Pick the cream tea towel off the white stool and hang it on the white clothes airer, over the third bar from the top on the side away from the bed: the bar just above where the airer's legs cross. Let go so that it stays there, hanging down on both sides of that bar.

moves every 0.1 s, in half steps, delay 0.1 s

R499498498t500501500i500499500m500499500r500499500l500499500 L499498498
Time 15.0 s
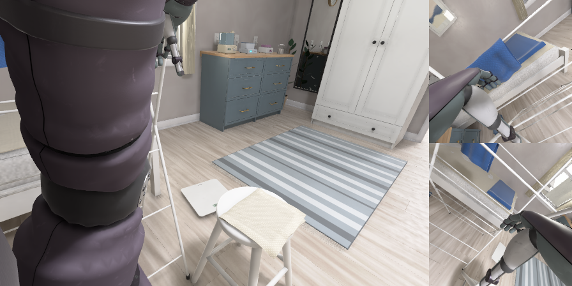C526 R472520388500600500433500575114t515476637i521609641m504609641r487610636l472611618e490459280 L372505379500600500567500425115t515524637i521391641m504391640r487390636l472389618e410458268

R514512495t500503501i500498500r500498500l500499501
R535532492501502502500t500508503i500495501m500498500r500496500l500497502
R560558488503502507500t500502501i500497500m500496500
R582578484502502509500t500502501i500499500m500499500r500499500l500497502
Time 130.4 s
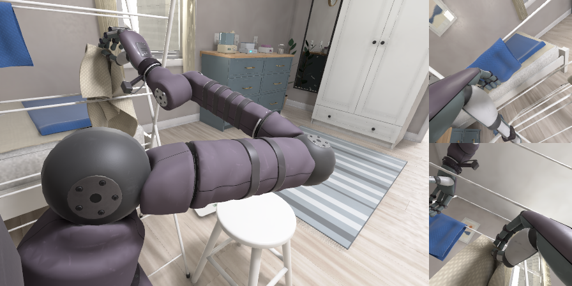C526 R424514418415511552492401508001t516531640i520547643m505546641r488542636l472545620e548552342 L372505379500600500567500425115t515524637i521391641m504391640r487390636l472389618e410458268

R501534494492502490500
R504552493487502485500
R504560493484502482500
R504562493482500481500
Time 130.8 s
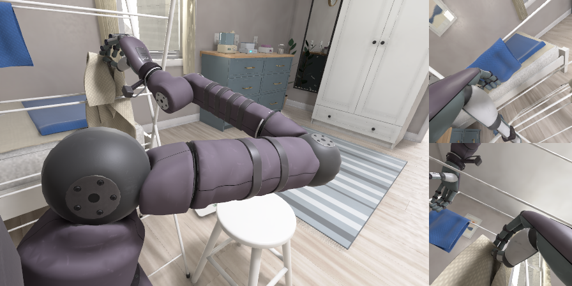C526 R425520418417518552487402513001t515531640i520547643m505546641r488542636l472545620e549551340 L372505379500600500567500425115t515524637i521391641m504391640r487390636l472389618e410458268

R504562491484500482500
R507560489483500484500
R509558488485502484500
R515550479487502487500
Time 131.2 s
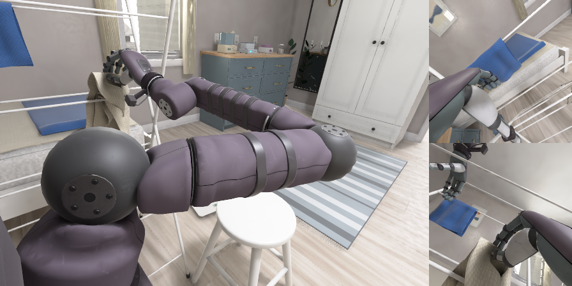C526 R426532416419531550477405522001t515530640i520547643m505546641r488542636l472545620e552544336 L372505379500600500567500425115t515524637i521391641m504391640r487390636l472389618e410458268

R521546472490502489500e512452458
R526542467494500492500e514460450
R527544465e511478453
R526550469502500500500e510508459
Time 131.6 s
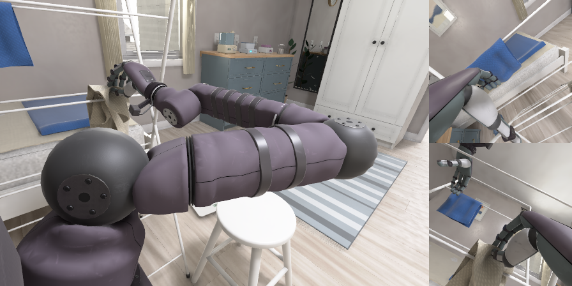C526 R430540412421538549472408527001t515530640i520547643m505546641r488542636l472545620e554538329 L372505379500600500567500425115t515524637i521391641m504391640r487390636l472389618e410458268

R520558474507500506500e510532467
R515564481508500508500e505550479
R509562488508500508500e498558489
R504558493508500508500e496552499
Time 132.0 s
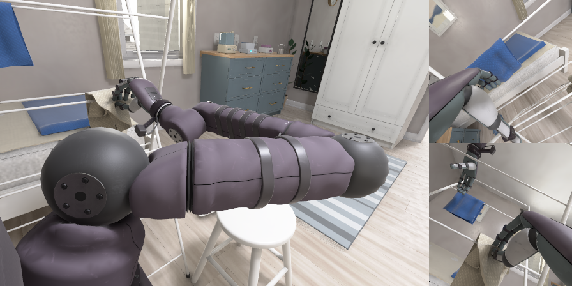C526 R433549409420534550475406524001t515530640i520547643m505546641r488542636l472545620e555543323 L372505379500600500567500425115t515524637i521391641m504391640r487390636l472389618e410458268

R499550498506498508500e497544505
R498536500
hold
R499504498502500500500
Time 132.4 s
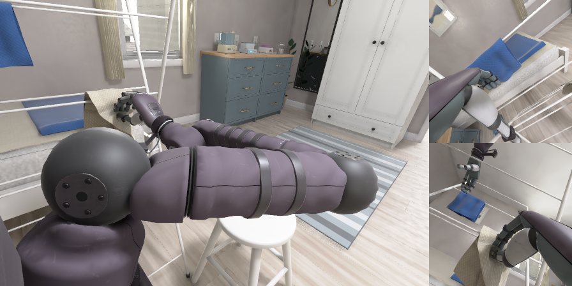C526 R433557408419529550479405521001t515530640i520547643m505546641r488542636l472545620e555551323 L372505379500600500567500425115t515524637i521391641m504391640r487390636l472389618e410458268

R499500498
hold
hold
hold
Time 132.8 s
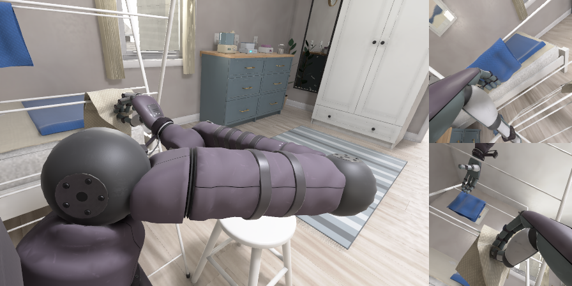C526 R433557408419529551479404520001t515530640i520547643m505546641r488542636l472545620e554552323 L372505379500600500567500425115t515524637i521391641m504391640r487390636l472389618e410458268

hold
hold
hold
hold
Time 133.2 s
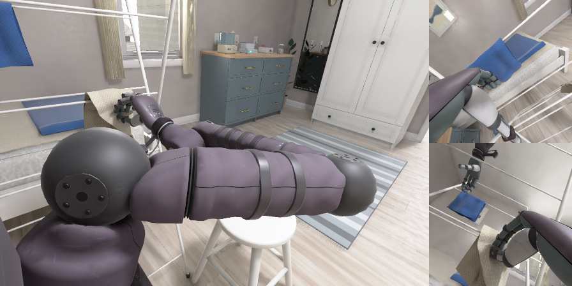C526 R433557408419529551479404520001t515530640i520547643m505546641r488542636l472545620e554552323 L372505379500600500567500425115t515524637i521391641m504391640r487390636l472389618e410458268

hold
hold
hold
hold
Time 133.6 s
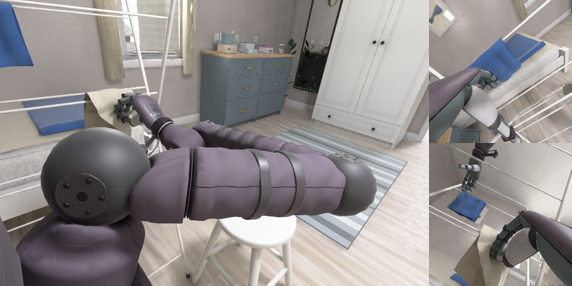C526 R433557408419529551479404520001t515530640i520547643m505546641r488542636l472545620e554552323 L372505379500600500567500425115t515524637i521391641m504391640r487390636l472389618e410458268

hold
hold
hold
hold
